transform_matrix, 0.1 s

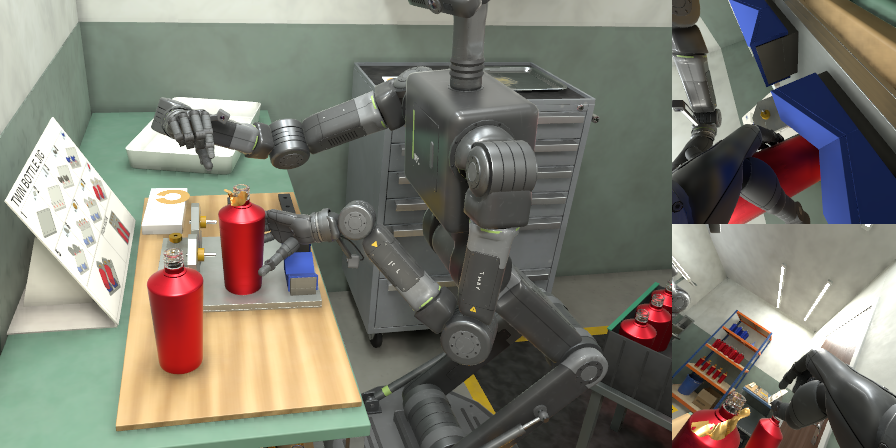R 516 23 287, -20 84 -50, -11 48 87, 8, tips 15 31 125, 16 63 126, 6 44 75, -10 40 66, -21 39 60. L 449 65 95, 87 36 -35, -38 93 2, 96, tips 15 12 123, 21 -106 124, 4 -107 125, -13 -106 121, -28 -105 102. Base. Camera 554 1194 762, -21 -86 -46, -98 21 5
right matrix: -0.972 -0.114 -0.203 0.516 -0.233 0.483 0.844 0.023 0.001 0.868 -0.496 0.287; gripper: 0.008; thumb: 0.015 0.031 0.125; index: 0.016 0.063 0.126; middle: 0.006 0.044 0.075; ring: -0.010 0.040 0.066; little: -0.021 0.039 0.060
left matrix: -0.328 -0.377 0.866 0.449 -0.112 0.926 0.361 0.065 -0.938 0.021 -0.346 0.095; gripper: 0.096; thumb: 0.015 0.012 0.123; index: 0.021 -0.106 0.124; middle: 0.004 -0.107 0.125; ring: -0.013 -0.106 0.121; little: -0.028 -0.105 0.102
base: 0.000 0.000 0.000

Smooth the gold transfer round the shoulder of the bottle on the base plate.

right matrix: -0.973 -0.114 -0.203 0.516 -0.233 0.484 0.844 0.023 0.002 0.868 -0.497 0.288; index: 0.016 0.064 0.126; middle: 0.006 0.043 0.075; ring: -0.010 0.041 0.065
left matrix: -0.303 -0.521 0.798 0.449 -0.159 0.853 0.497 0.065 -0.940 0.024 -0.341 0.095; thumb: 0.015 0.013 0.122; middle: 0.004 -0.106 0.125; little: -0.028 -0.104 0.103
